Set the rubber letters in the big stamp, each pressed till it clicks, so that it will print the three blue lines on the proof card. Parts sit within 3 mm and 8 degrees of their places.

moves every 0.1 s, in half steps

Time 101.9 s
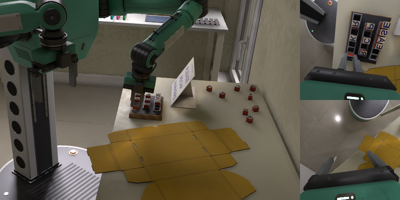C528 R442622488500600501559499581110e351582472 L496678574492599512599509493019e549595641

L497510507477500484500
L497520507484500491500e501500508
L497528505
L499534504
L497534505
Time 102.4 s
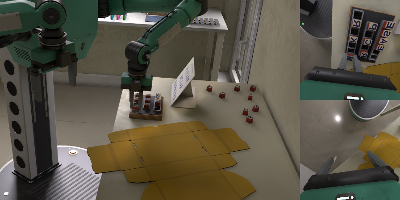C528 R441622488500600501559499581110e351582472 L496680574501600500600499492019e549593643

L497518505502500502500
L497500505
L497496505
hold
hold
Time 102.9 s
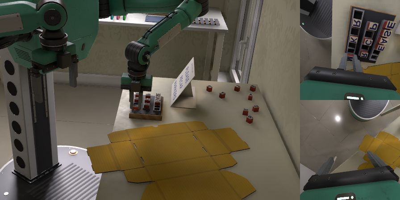C528 R442622487500600501559499581110e351582472 L496680574500600500600500492019e549594643

L499496504
hold
L501496504502500500512
hold
hold
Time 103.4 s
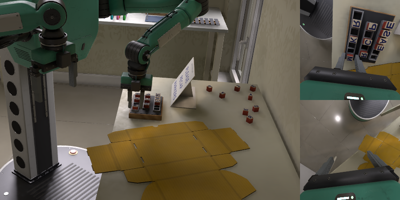C528 R441622488500600501559499581110e351582472 L495680575500600500600500492031e549593643

hold
L500496502
L500474502
L507452503
L538450505500502500500
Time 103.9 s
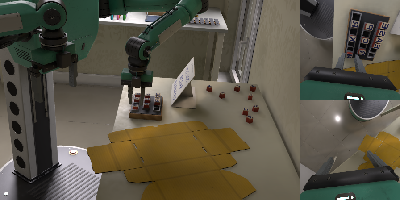C528 R442622488500600501559499581110e351582472 L496674575500600501600500492031e549590645

L577462510500504500500
L615474516500506500500e510488577
L636482520500506500500e506494576
L648488520500504500500e505504572
L648494520500504500500e503510558
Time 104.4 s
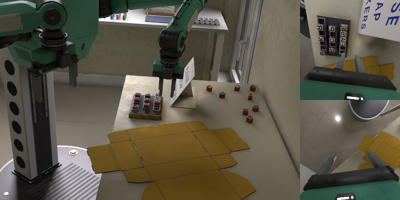C528 R442622488500600501559499581110e351582472 L528667579500600501599501487031e551588665

L646498520500506498500
L646502518500506498500
L646506518500504498500
L646508520500504498500e502516502
L646514518500506498500e503518485
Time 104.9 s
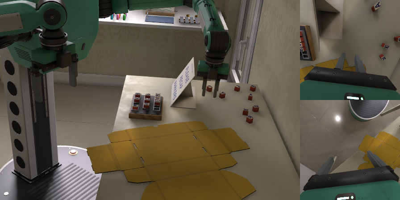C528 R442622488500600501559499581110e351582472 L569668584499600501598501483031e552593673

L643518517500506498500e505526471
L629526515500504498500e503528463
L610530512500504498500
L573534509
L542532505
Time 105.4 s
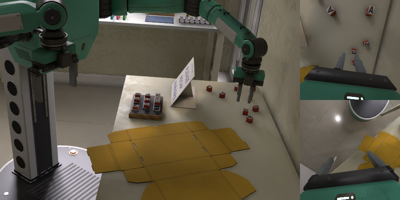C528 R442622488500600501559499581110e351582472 L601676588499600501598501479031e552600665

L518520501
L502506500500502498500
hold
L498498500
L500500500
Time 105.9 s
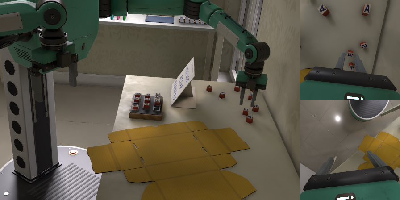C528 R442622488500600501559499581110e351582472 L603678588500600501598500478031e552602663

L500514500
L500528500500502498500
L500530502
L498524502
L498512500
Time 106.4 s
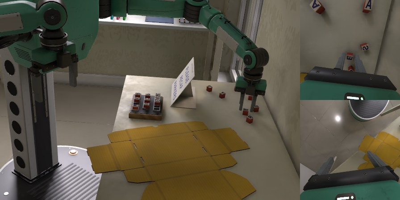C528 R442622488500600501559499581110e351582472 L603685588501600501597500477031e553605662

L498502500
hold
L498498502500500500469
hold
hold
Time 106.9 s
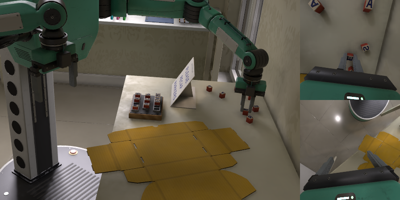C528 R442622488500600501559499581110e351582472 L603685588501600501597500477019e552605662

hold
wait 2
L498474500e499486494
L494448501e500470500
L470436501502498502500
L442440503505496503500
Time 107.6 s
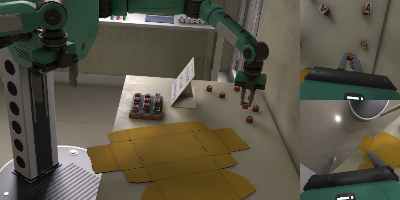C528 R442622488500600501559499581110e351582472 L601677588500600502597500478019e552600664

L406450499507494505500
L378462498507494507500e496468525
L365472496507494505500e497472517
L361480497507494505500e498480509
L361486495505494507500e498486500
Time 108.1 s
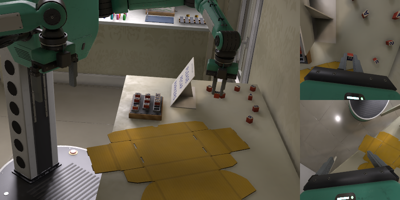C528 R441622488500600501559499581110e351582472 L569667587497600508598504483019e552591671

L361492495505494507500e499488492
L359496495507494505500e499488482
L359498495507494505500e500494467
L361502495507494507500e501498461
L363508497505496507500e500500453
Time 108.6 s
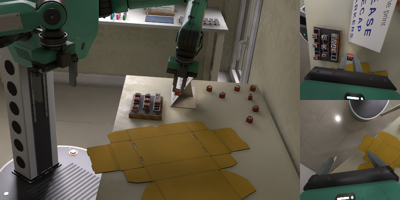C528 R442622488500600501559499581110e351581472 L531666585492599513599509489019e551588666

L380514498505496505500e499504451
L398516496505494503500e496504446
L424520498505496503500
L455520500503498504500
L480514502
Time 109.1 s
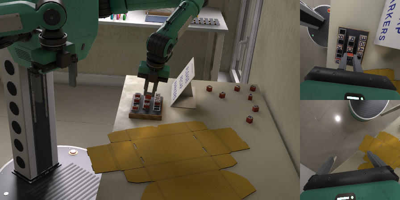C528 R441622487500600501559499581110e351582472 L507671584489598517599513493019e551589655

L494504503
hold
hold
L498514500
L498530500
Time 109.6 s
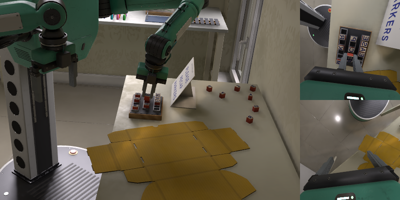C528 R441622488500600501559499581110e351582472 L506673584488598517599513493019e551590654

L500526502
L500516502
L500506502
L502502500498500498500
L504502499493498495500
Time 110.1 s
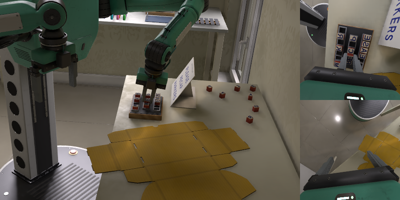C528 R441622488500600501559499581110e351582472 L506677583489598517599512493019e551593653

L502502500488500490500
L498506502481500485500
L497512507476500482500e501494518
L497520507484500489500
L497534507
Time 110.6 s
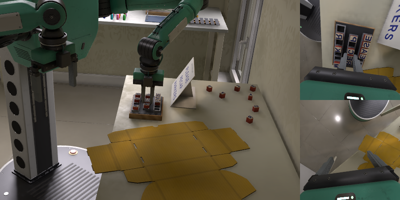C528 R441622488500600501559499581110e351581472 L506678583501600501600499493019e551591657

L497540507
hold
L497516507
L497500507
L497496507
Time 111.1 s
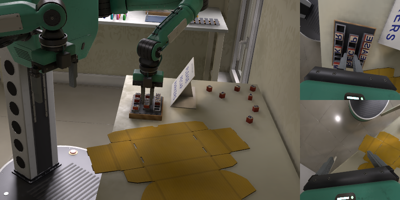C528 R442623487500600501559499581110e351582472 L506680583501600500600499493019e551592657

hold
hold
L498496502
hold
L500496502502500500512
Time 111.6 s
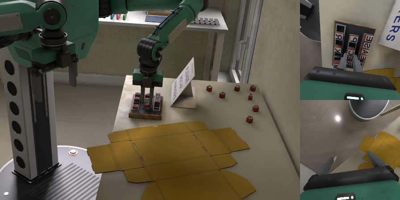C528 R442622488500600501559499581110e351582472 L506680584501600501600499493019e551592657

hold
hold
hold
L498496502
L498474502
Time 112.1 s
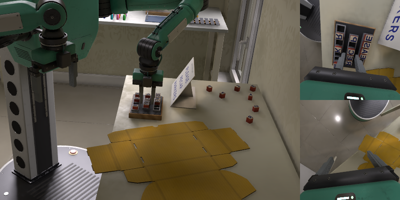C528 R442622488500600501559499581110e351582472 L506678584501600502600499493031e551592657

L504452501498504500500
L534450498498516500500e497472527
L570462493500528500500e498480533
L604474489500534500500e501496540
L626482487500536502500e502506534
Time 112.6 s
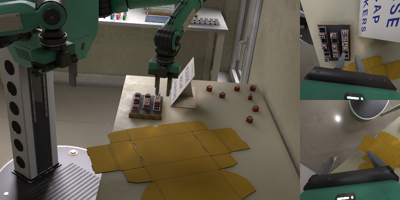C528 R442622488500600501559499581110e351582472 L524668582500600501596500471031e551587665

L634490488500534500500e500506524
L636494487500534498500e502514510
L636498487500532498500e502514502
L638502485500532498500e503518485
L636506485500532500500e503522473
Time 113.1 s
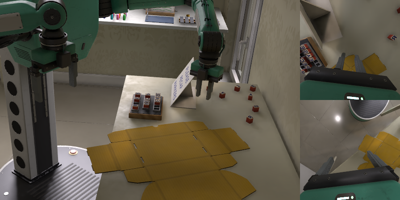C528 R442622488500600501559499581110e351582472 L562667578500600501582501443031e551590668

L638508485500532498500e503526463
L636516485500532498500e502532453
L630520486498532498500e501532439
L616526487498530498500e498536433
L596532489500526498500e494542432
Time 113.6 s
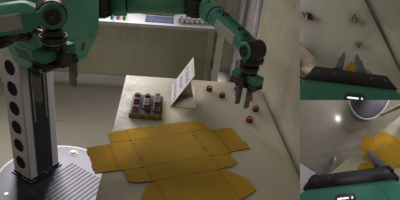C528 R442622488500600501559499581110e351582472 L597673574499600501562501422031e552598655

L564536492499518496500e494538446
L536534496499512496500
L514520499
hold
hold
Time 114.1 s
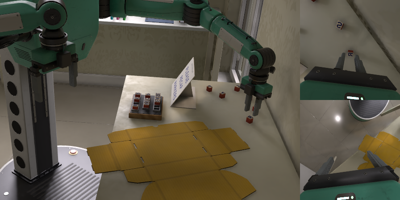C528 R442622488500600501559499581110e351582472 L604679574500600501556500417031e551604648

hold
L500514500500496500500
L500528500500492500500
L500532500
L498524500
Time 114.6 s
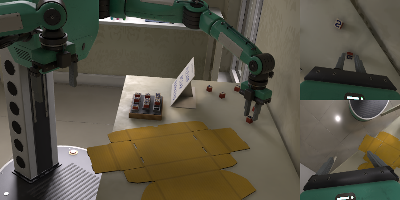C528 R442622488500600501559499581110e351582472 L604684573500600501559501419031e551607646

L498512502
L498500502
hold
L498498500500500500469
hold
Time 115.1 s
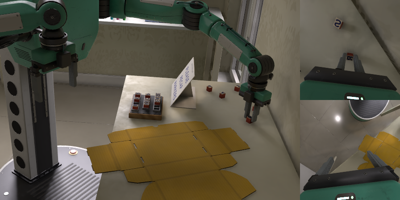C528 R442622488500600501559499581110e351582472 L604685573500600501559501419019e550608646

hold
hold
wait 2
L498474502
L494448503500506500500
L472438505498530498500e503460530
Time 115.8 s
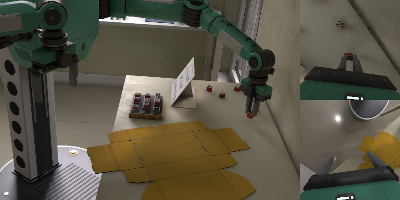C528 R442622488500600501559499581110e351582472 L603678573501600501555500416019e551605647

L443444508495556497500e508460553
L411454512495570497500e508464564
L387466515497576494500e504468566
L375474517499578494500
L371480515499574494500
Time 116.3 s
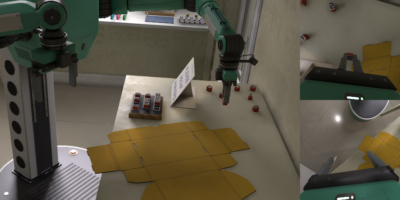C528 R441622488500600501559499581110e351582472 L576668576506600496490497401019e552595666

L369486516499572494500e498488543
L365490517499572494500e497486529
L365494517501570494500e497488519
L367496516501570492500e498494502
L365500517501570492500e499494494
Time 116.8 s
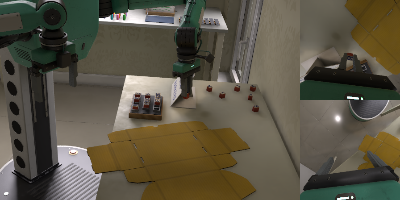C528 R442622488500600501559499581110e351582472 L539666580509599491429500429019e551591674

L365502517502570491500e500492480
L367506516502572491500e500494465
L372508513502570489500
L381512514502566489500
L399516512502558489500
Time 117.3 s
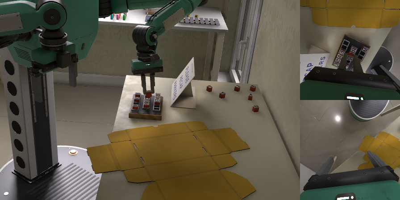C528 R442622488500600501559499581110e351582472 L504669583512598486401510487019e551589664

L427520511503546493500
L455520508503530495500
L476514504502514498500
hold
hold
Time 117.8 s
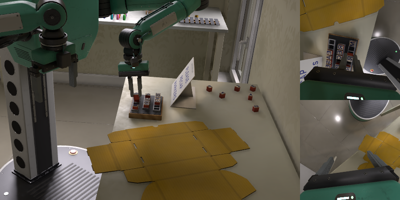C528 R442622488500600501559499581110e351582472 L496672584513598486401514506019e551591655

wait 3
L501498504
hold
L500498502
hold
hold
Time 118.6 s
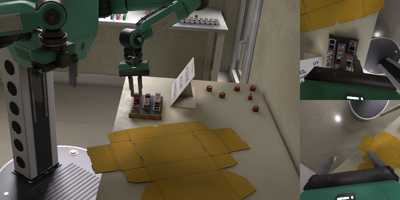C528 R442622488500600501559499581110e351582472 L496672584513598486401514506019e551591655

L498514500496500501500
L498526500494500501500
L500524502
L500514502
L498506502
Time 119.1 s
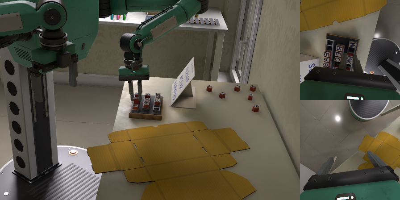C528 R442622488500600501559499581110e351582472 L496677584512598483401513506019e551594655

L497502505
L495504505505502505500
L495506507514502512500e499494494
L496510503521500516500
L502510498521500516500
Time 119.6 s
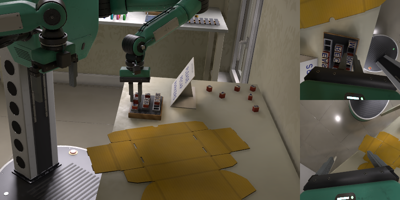C528 R442622488500600501559499581110e351582472 L496679584505600492400506507019e551594654

L502518498514500512500
L502528500
L502534500
L502534500
L502518500
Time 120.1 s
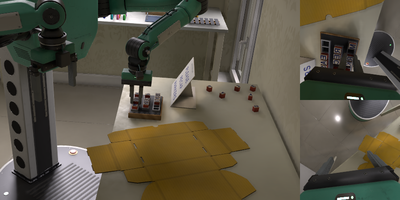C528 R441622488500600501559499581110e351581472 L496680584500600499400500508020e551595652

L502498502
L502494502
hold
hold
hold
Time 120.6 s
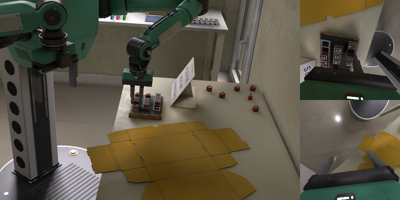C528 R442622488500600501559499581110e351582472 L496680584500600499400500507019e551595653

hold
L500498502500500500500
hold
L498498502
hold
L500498502
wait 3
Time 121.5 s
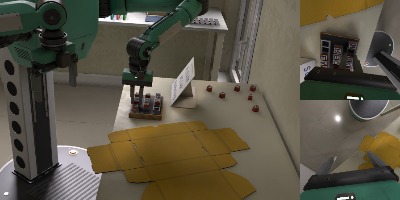C528 R441622488500600501559499581110e351582472 L496680584500600499400500507019e551595653

L498498502500500500512
hold
hold
L500482502
L500458502500500498500
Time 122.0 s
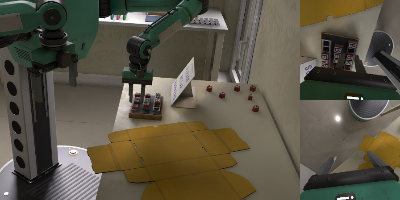C528 R442622488500600501559499581110e351582472 L496677584500600499400500507031e551594653

L507434503500490498500
L519418503500474500500
L547414504500456502500e494454548
L580416504500440502500e496460566
L601428508500432500500e495470572
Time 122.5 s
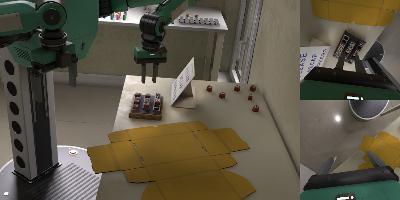C528 R441622488500600501559499581110e351582472 L510655584500600499405499469031e550583665

L611444516500430500500e495484572
L617458527500428500500e493492570
L619472537500428500500e492500567
L615484550502426500500e492508567
L611494561502426500500e490512567
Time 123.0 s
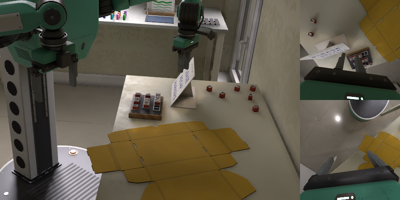C528 R442622488500600501559499581110e351582472 L542647594499600499448499415031e548581685

L602504571500428498500e486514570
L594514582500428498500e483518572
L586526592500428500500e480524571
L577538598502430500500
L565550598502434500500
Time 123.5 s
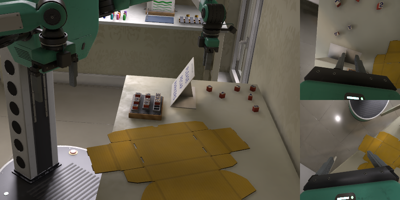C528 R442622488500600501559499581110e351582472 L566654619500600499514500401031e543587706

L552566596500438500500
L540578584500446498500
L526584566502456498500e485526531
L516576542502472500500e494516513
L508560519500488500500e502516500
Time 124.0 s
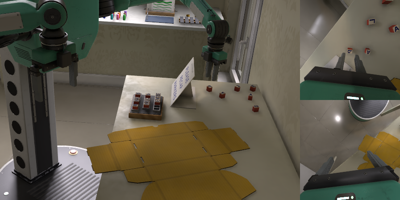C528 R442622488500600501559499581110e351582472 L575675637500600500552500415031e537596719

L501538506e505508493
L498514502e503502495
hold
hold
hold
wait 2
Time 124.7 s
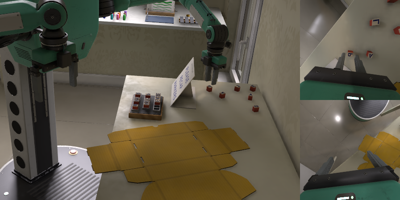C528 R442622488500600501559499581110e351581472 L575679637500600500553500415031e538598718

L498496498
hold
hold
L498502500
L498514500
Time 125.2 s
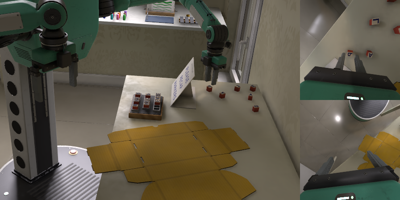C528 R442622488500600501559499581110e351581472 L575679637500600500553500415031e538598718

L498526500500498500500
L500528500
L498524500
L498512502
hold
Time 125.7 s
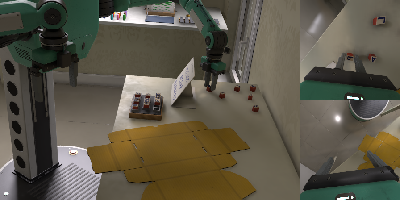C528 R442622488500600501559499581110e351581472 L575685637500600500553500415031e539599717

L498498500
L498498500500500500469
hold
hold
hold
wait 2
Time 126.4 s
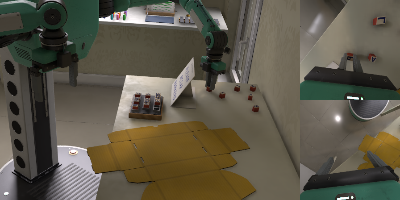C528 R442622488500600501559499581110e351581472 L575685637500600500553500415019e539599717

L498472500
L499448494500504498500
L503442471499524496500
L505446440497548496500e522476455
L507456405497564496500e535472426
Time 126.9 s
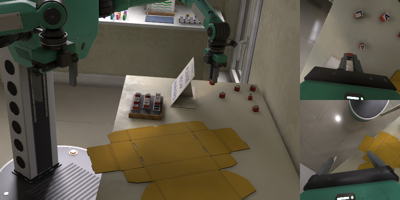C528 R442622488500600500559500581110e351582472 L576673627502600498530498405019e540596714

L505464381497568494500e541474403
L495472371497570492500
L481478371495572493500
L464482381496576491500e524490406
L449486389496578489500e517488414
